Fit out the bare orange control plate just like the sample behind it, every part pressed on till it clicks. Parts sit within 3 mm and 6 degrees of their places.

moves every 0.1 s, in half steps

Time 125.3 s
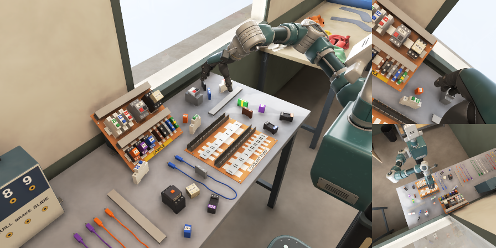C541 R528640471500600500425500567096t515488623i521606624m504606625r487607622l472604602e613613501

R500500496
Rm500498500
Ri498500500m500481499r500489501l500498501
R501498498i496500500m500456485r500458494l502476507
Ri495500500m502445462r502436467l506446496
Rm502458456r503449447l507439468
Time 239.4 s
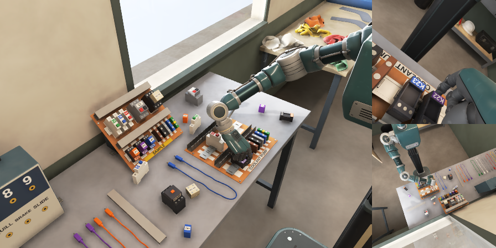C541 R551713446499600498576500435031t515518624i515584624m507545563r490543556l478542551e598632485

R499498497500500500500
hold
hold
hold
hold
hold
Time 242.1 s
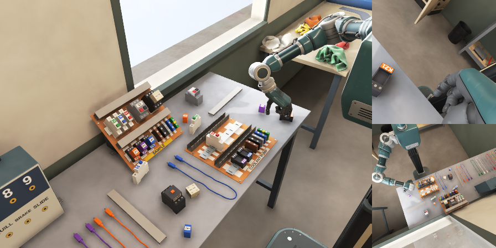C541 R602698497500600498592500461044t515506624i515588625m507544574r490541566l479539559e645613517

R587508583503484499500
R574524573503486499500e553482505
R559536557503490499500e530492501
R536532535501494498500
R519520516
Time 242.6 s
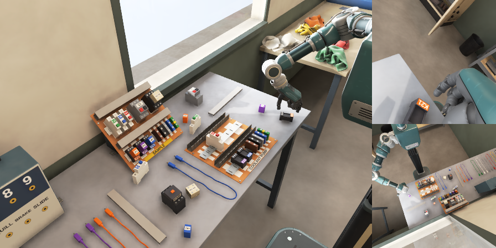C541 R618704512501600499595499470044t515506624i515588625m507544574r490541566l479539560e657610518

R507508503
R503502499
hold
hold
R499502497502498501500
R499508497
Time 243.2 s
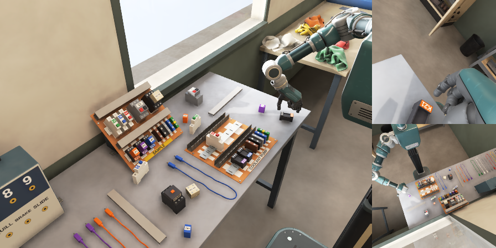C541 R618705513501600500595499470044t515506624i515588625m507544574r490541566l479539560e657610518

R499518497
R499524497500498500500
R497526496
R499522497
R501514498
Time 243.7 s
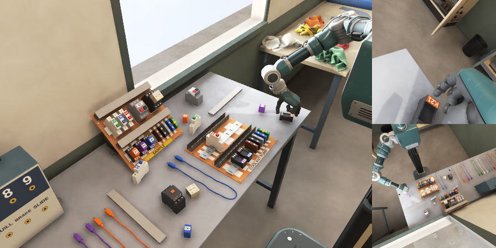C541 R618711513501600500596499472044t515506624i515588625m507544574r490541566l479539560e655613517

R501508498
R499502497
hold
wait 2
R501500498t500502500i500497500
Rt500504500i500494500
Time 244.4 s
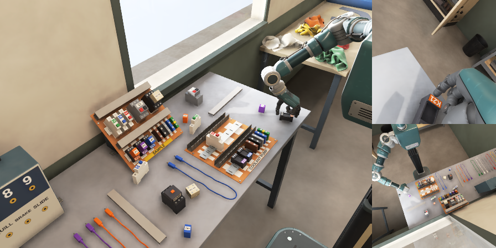C541 R618712513500600500596499472044t515506624i515587625m507544574r490541566l479539560e655614517

Rt500504500
R500500496t500504500i500495500
Rt500504500i500495500
Rt500504500i500495500
Rt500503500i500497500
R499496497t501510499i501491499m500500498r500500497l500501498
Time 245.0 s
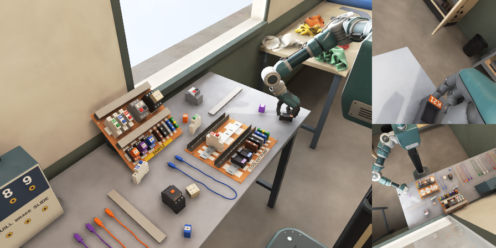C541 R618712513500600500596499472036t515511624i515581625m507544574r490541566l479539560e654614517

R493484492502502501500t501516498i501484498m500500497l501500497
R483468481t501517498i501483497m500500497r500500497l501501497
R460438454500506500500t501518498i501481497m500500497r500500497l501501497
R438416431500510500500m500500497r500500497
R419420415500514500500m500500497r500500497l500500498e452490504
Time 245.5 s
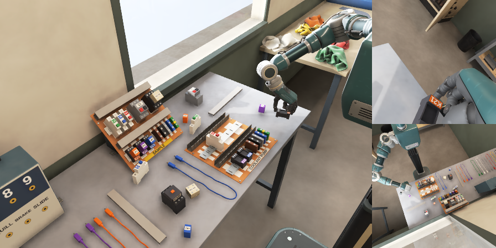C541 R608699503500600500594500466034t515512624i515579625m507544569r490541561l479540555e652611518

R412444405498516499500m500500497r500500497l500500498e430502498
R409470403498516499500
R409490403500514500500m500500497r500501497l500501498
R410498404500514500500
R410500404500516500500m500500497r499501498l500501498
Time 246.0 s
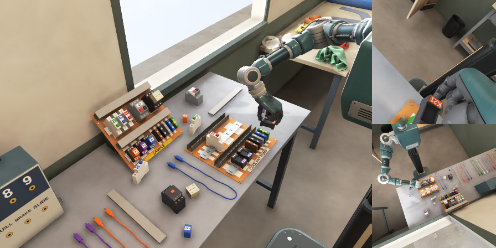C541 R584693478501600500589500454034t515512624i515579625m507544565r490542558l479541552e631616514

R411500402500516500500e411522460
R410500404499514502500
R410500404499514502500t500519498m500501499r500501499
R410500404499516502500
R412500405499516502500
